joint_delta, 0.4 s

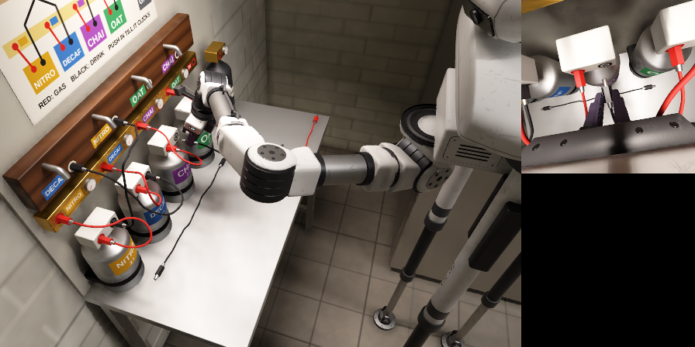R joints -42 105 94 99 -83 -70 -59, 847 -65 235, 41 0 -91, -1 -100 -1, 17. Torso joints 648. Base. Camera 357 671 987, 25 -64 -73, -95 -32 -4

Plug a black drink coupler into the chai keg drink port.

R520496500467493493521483 B500500500
